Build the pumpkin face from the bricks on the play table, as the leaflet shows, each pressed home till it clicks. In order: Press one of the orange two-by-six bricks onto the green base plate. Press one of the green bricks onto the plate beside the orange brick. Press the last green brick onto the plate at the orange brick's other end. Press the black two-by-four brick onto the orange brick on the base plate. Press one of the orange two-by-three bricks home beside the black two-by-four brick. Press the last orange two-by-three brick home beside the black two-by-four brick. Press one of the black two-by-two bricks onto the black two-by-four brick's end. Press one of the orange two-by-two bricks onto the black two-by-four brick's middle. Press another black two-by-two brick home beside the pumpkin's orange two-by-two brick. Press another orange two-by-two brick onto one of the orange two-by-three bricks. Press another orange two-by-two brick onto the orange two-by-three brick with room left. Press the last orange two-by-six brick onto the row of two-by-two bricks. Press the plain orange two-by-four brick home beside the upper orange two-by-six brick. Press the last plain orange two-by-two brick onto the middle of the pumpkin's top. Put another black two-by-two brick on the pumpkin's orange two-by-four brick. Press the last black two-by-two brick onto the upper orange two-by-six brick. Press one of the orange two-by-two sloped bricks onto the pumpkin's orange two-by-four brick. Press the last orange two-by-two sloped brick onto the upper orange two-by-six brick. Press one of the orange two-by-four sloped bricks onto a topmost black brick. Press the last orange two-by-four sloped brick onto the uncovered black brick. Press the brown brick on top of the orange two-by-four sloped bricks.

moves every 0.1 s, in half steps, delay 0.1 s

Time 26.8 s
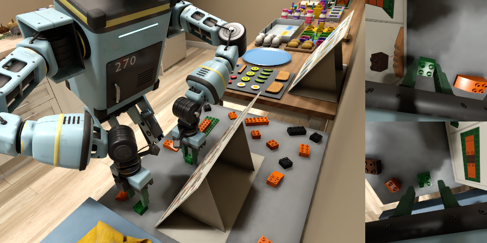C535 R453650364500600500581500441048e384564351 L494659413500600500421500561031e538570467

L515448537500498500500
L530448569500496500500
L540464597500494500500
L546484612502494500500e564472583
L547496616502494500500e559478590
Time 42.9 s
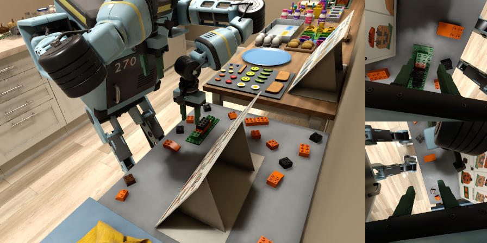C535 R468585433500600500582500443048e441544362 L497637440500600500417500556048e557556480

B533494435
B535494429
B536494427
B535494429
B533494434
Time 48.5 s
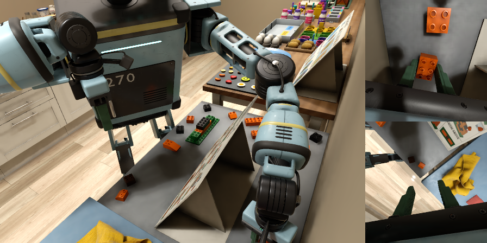C535 R443585372500600500549500413048e375545342 L537660329500600500426500567032e553575398

L500496500
L500478500
L500452500e518466503
L499418504e529444507
L497392510e537432512
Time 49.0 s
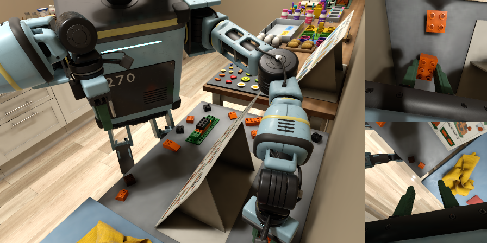C535 R443585372500600500549500413048e375545342 L537653329500600500426500567031e555572398

L491378519e541426522
L485376532e540426526
L482376540e538426532
R500500500 L479378545
L478380549
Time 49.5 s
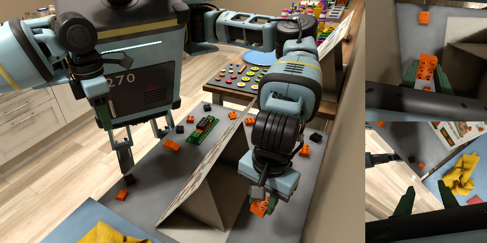C535 R443585372500600500549500413048e375545342 L534620336500600499426500567031e565552404

L478382553
L473384555e517436533
L467388560e512438530
L453404570e510446528
L439430580e506460525
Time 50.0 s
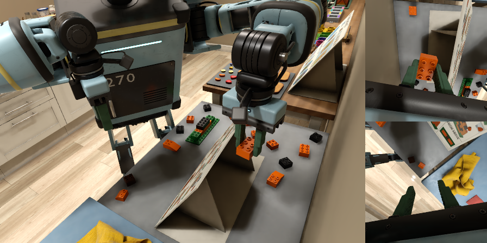C535 R443585372500600501549501413048e375545342 L526590352500600499426500567031e571536413

L426474584e500474512
L422524589e500496502
L428552588e500504498
L442580588
L455592584
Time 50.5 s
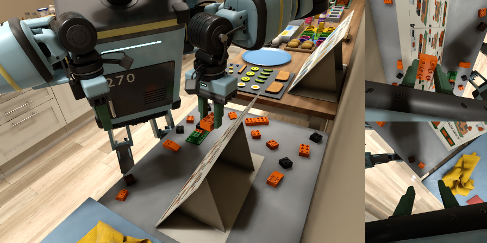C535 R443585372500600500549500413048e375545342 L506594377501600499426501567031e572532416

L466600580
L476594565
L480584552e496540483
L487566532e494530485
L494544515
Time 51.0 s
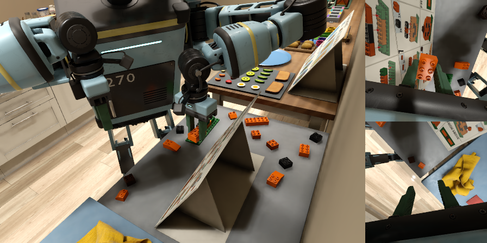C535 R443585372500600500549501413048e375545342 L500617392500600500426500567031e572543412

L499520504
hold
L500500498
hold
B499500500
B493500497
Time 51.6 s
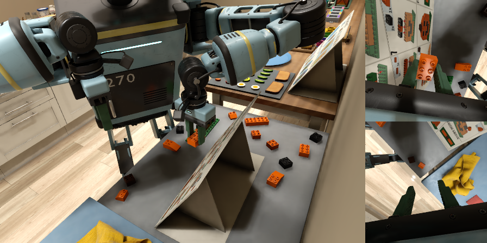C535 R443585372500600500549500413048e375545342 L500620393500600500426500567031e572544412

B481500491
B466500483
B454501477
B445501474
B440501472
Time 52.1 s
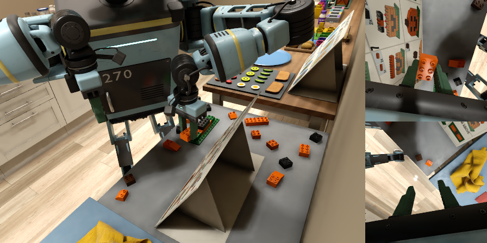C535 R435585384500600501545501411048e365545358 L493620402500600500429500571031e565544418

B438502470
B439502470
B445501473
B454501477
B465501483
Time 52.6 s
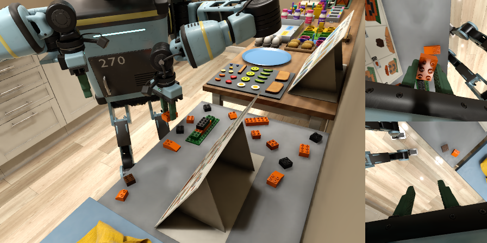C535 R417585420500600500535500406048e343545403 L476620431500600500438500578031e549544439

B479500490
B491500495
B491505492
B480512483
B466520472
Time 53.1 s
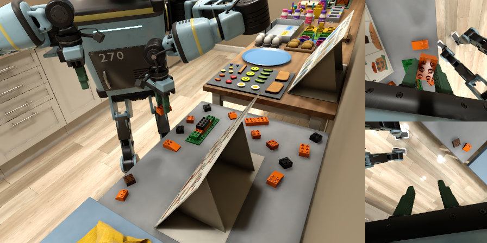C535 R413585429500600501531501405048e340545417 L472620438500600501441500581031e547544444

B456526463
B451529459
B451529459
B457525465
B467519473
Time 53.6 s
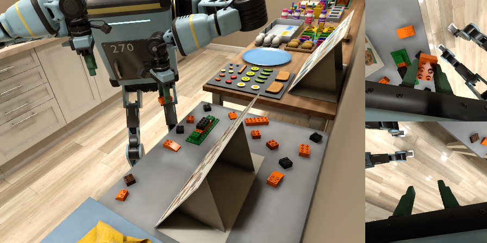C535 R413585456500600500519500402048e338545449 L473620457500600500452500587031e547544452

B481511483
hold
hold
hold
hold
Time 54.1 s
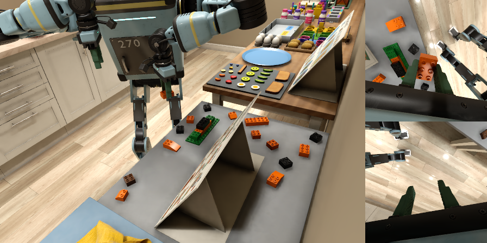C535 R414585466500600500513500401048e339545464 L474620464500600500456500590031e547544456

hold
hold
hold
hold
hold
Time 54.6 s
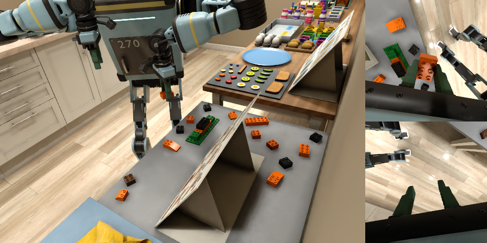C535 R414585467500600500513500401048e339545464 L474620465500600500456500590031e547544456

hold
L513512492500494500500
L530526478500488500500
L552544463500474500500
L570556454500458500500
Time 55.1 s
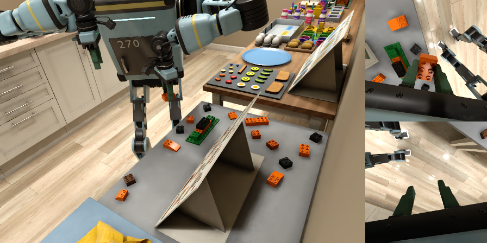C535 R414585467500600500513500401048e339545464 L478624462500600500451500587031e554548459

L579566447500448500500
L581568446500444500500e552530540
L572564450498454498500e542526533
L559556460498466498500e529526525
L538546475500480500500e514522514
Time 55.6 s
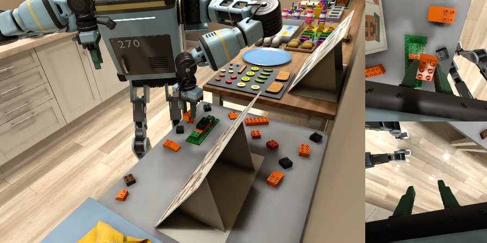C535 R414585467500600500513500401048e339545464 L496639449500600500420500560031e565555467

L521532485500490500500
L507516495
hold
L500500500
L500500500
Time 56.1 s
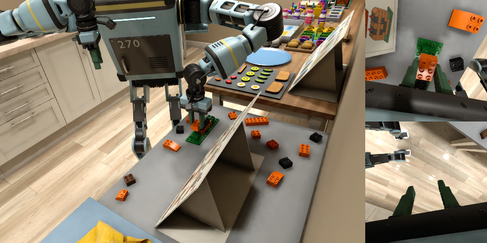C535 R414585467500600500513500401048e339545464 L502646446500600500414500552031e567558469

hold
L496504499
L492510499500502500500
L494516497
L498520498
L500518502
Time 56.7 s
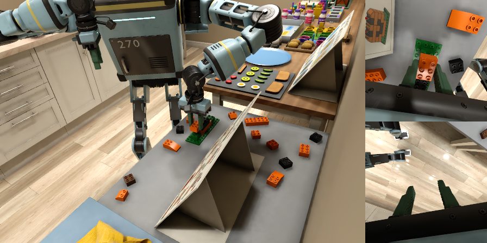C535 R414585467500600500513500401048e339545464 L501649445500600500415500552031e566560468

L501516504
L502510502
L500508500
L500506500
L500506500
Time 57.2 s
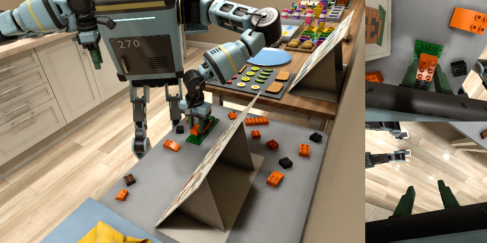C535 R414585467500600500513500401048e339545464 L501652446500600500415500552031e566562468

L500512500
L500518500
L500522500
L500522500500500502500
L500520500
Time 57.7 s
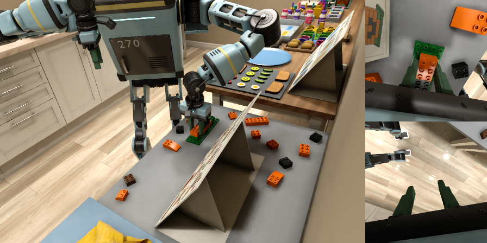C535 R414585467500600500513500401048e339545464 L501654446500600500415500553031e565563468

hold
L500510500
L500502500
L500500500
hold
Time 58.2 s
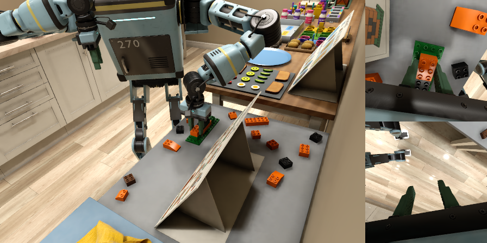C535 R414585467500600501513501401048e339546464 L501654446500600500415500553031e566563468

hold
hold
L500500500500500500517
hold
hold
hold
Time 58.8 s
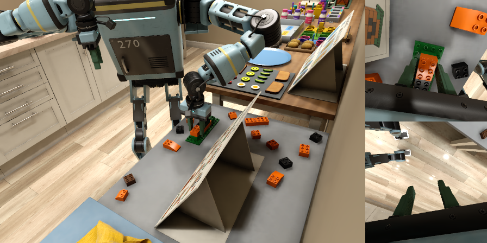C535 R414585467500600500513500401048e339545464 L501654446500600500415500553048e566563468

L500498500
L500480500
L508460501e511474508
L540450502e534466531
L576452504500498500503e559468562
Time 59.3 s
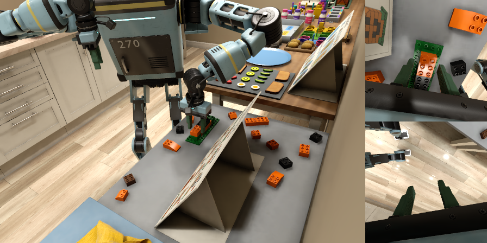C535 R414585467500600501513501401048e339545464 L503648446500600500415500553048e569558471

L604468506500496500500e570480584
L618488506500496500503e567492593
L623498501500494500500
L625500493500494498500
L622500480500494498500
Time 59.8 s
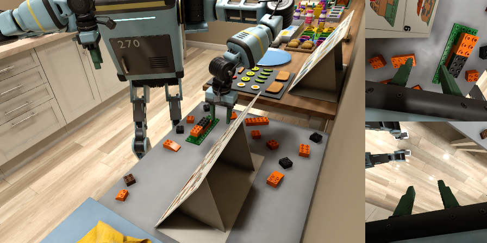C535 R414585467500600500513500401048e339545464 L532643447499600500413500549054e586556495

L618500468500494500505
L614502453500494500500
L612502442500494498503e499494496
L609500436500494498500
L607500435498494498500
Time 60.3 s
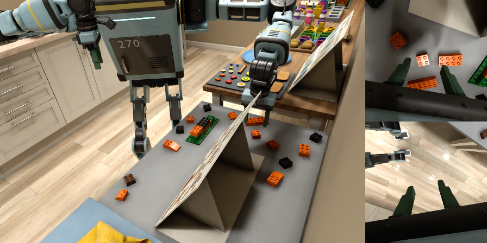C535 R414585467500600500513500401048e339545464 L563643435499600500410499544062e588556500

L607502437498494500500
L606504439500494500503
L593512445500496498500
L576522455
L547528473
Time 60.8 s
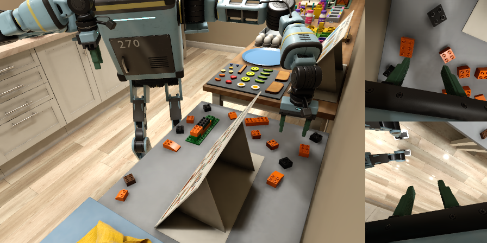C535 R414585467500600500513500401048e339545464 L590644420499600500408499540065e583559489

L520530487e484512475
L507520495
hold
L500500502500498500500
hold
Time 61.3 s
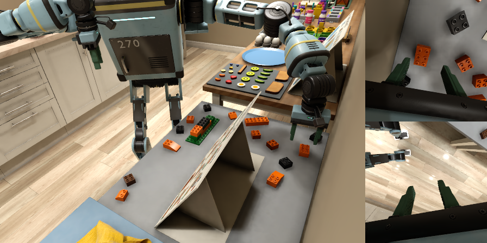C535 R414585467500600500513500401048e339545464 L595649417500600500408500540065e581561486

L500500500
L498506498
L499526496500502500500
L499546494
L499552494500502500500
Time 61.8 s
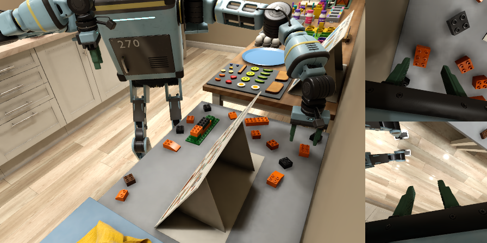C535 R414585467500600500513500401048e339545464 L595652417500600500408500540065e579564483

L501544496498502500460
L500526498498500500460
L500508498500500500460
L500500498500500500460
L500500500500500500469
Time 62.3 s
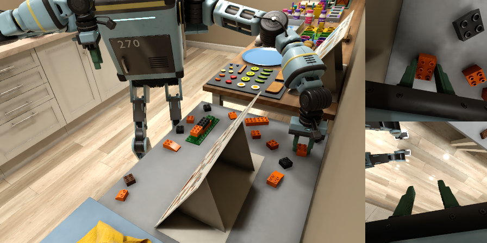C535 R414585467500600500513500401048e339545464 L595660416499600500409500540031e577568481

hold
L500496502
L495480503
L484464510
L460456524500502500500e531456537
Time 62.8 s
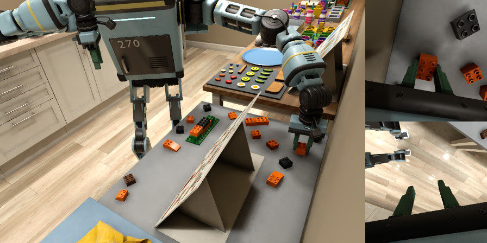C535 R414585467500600500513500401048e339545464 L594657416500600500409500540031e577567482

L435458539e533454546
L415460552502504500500
L402462560502504500500
L393466567502506502500
L391470566500506502500
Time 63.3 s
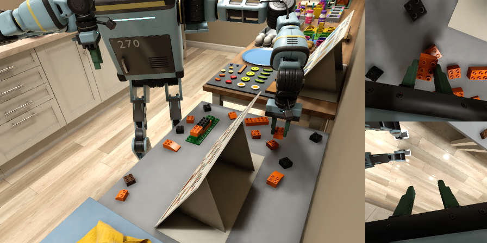C535 R414585467500600501513501401048e339545464 L571646431500600500410500544031e587556498

L389478566500506500500
L387488566502508500500
L388496570502508502500e500496500
L391500574502506502500
L395502577502506502500
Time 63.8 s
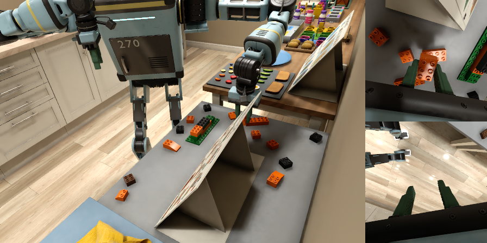C535 R414585467500600500513500401048e339545464 L544643447500600499413501549031e589556502

L398504582502506500500
L407504577500506500500
L418506570
L440512551502502502500
L461518532
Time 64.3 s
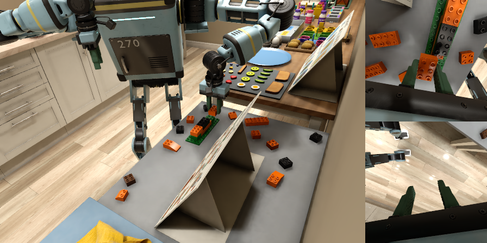C535 R414585467500600500513500401048e339545464 L519644466500600499415501553031e586558495

L481516515
hold
hold
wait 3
L500500498
hold
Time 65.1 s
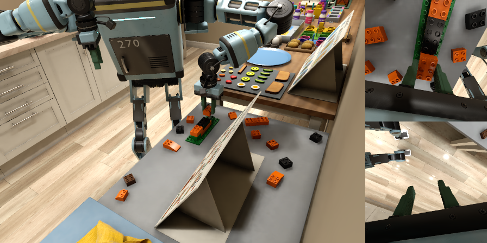C535 R414585467500600500513500401048e339545464 L516646469499600500415500553031e583560491

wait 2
L502506502
L503512505500498500500
L503518505
L502522502
L498520500
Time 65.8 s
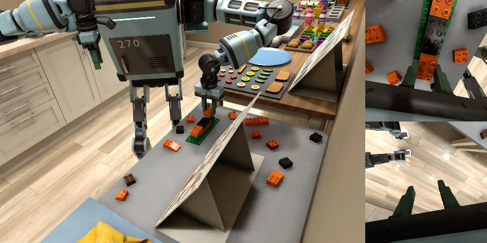C535 R414585467500600500513500401048e339545465 L516649470499600500415500552031e583561491

L496516497
L498510498
L500506500
L500506500
L500506500
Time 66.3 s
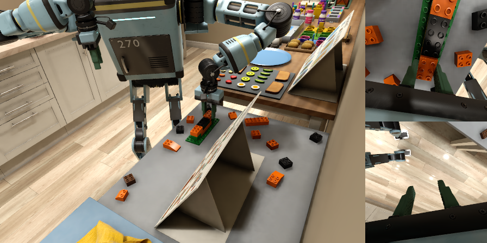C535 R414585467500600500513500401048e339545465 L516653470499600500415500552031e582563489

L500512500
L500518500
L500522500
L500522500
L500520500
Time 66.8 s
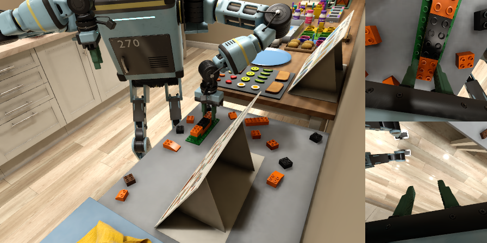C535 R414585467500600500513500401048e339545465 L516654469500600499415500552031e582564489

hold
L500510500
L500502500
L500500500
hold
hold
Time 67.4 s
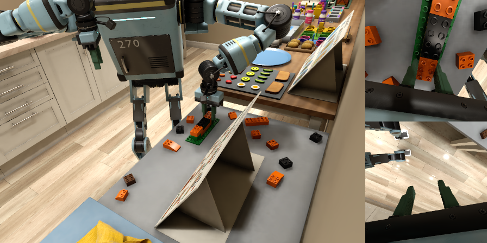C535 R414585467500600500513500401048e339545464 L516654469500600500415500552031e582564489

hold
L500500502500500500517
hold
hold
hold
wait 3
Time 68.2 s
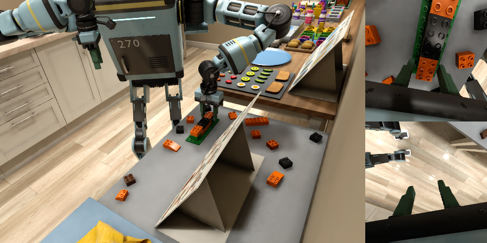C535 R414585467500600500513500401048e339545464 L516654470500600500415500552048e582564489

hold
L500486498
L500464498
L520446491500494500500
L554440478500486498500
L588452465500476498500
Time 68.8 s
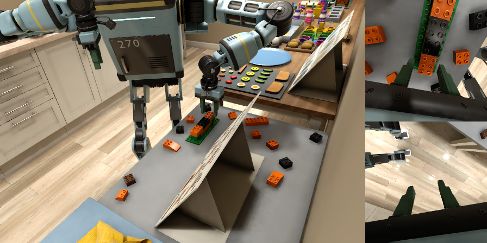C535 R414585467500600500513500401048e339545465 L519646468500600500413500550048e586560497

L610480454500470500500
L618500441500464500500
L618508431500460500500
L609510422500458498500
L599510410500456498500
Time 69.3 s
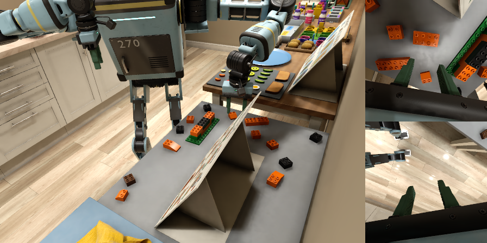C535 R414585467500600500513500401048e339545465 L546642455499600500403499524048e591558511

L586510398500456500500e486492447
L577508390500456500500
L565506382498460498500
L551508380500462498500
L538510384500468498500
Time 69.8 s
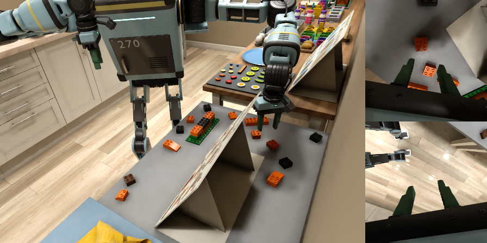C535 R414585467500600500513500401048e339545464 L568644428499600500401499484048e586557496

L530512395498476498500e441516408
L523516413498482498500
L515518440498490498500
L507520467500496498500
L502514486
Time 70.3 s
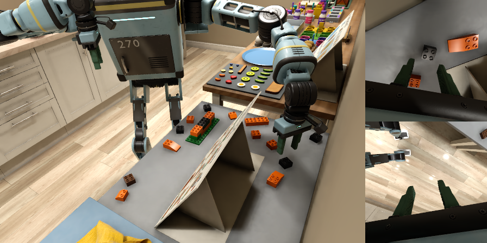C535 R414585467500600500513500401048e339545464 L576647403499600500407499464048e572563475

hold
hold
hold
hold
L500524500500502500500
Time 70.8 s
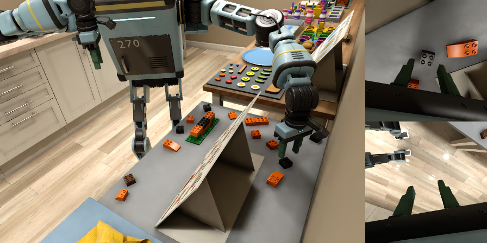C535 R414585467500600500513500401048e339545464 L576649402500600500407500464048e570564472

L498548498500506500500
L498556498
L499544496500502500460
L500526498498500500460
L500508500498500500460
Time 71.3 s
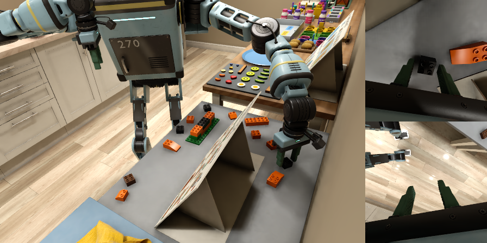C535 R414585467500600500513500401048e339545464 L576659401500600500406500466040e565572470

L502500500500500500467
L500496500
L497480506
L500462516500502500500
L498452542500508500500e552450542
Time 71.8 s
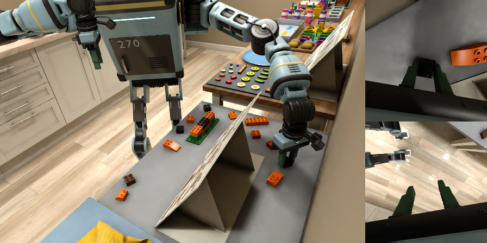C535 R414585467500600500513500401048e339545464 L576658401500600500406500466031e567570470

L495454570500514500500
L489456587500520502500
L475460597502526502500
L458466603502532500500
L432476599502538500500
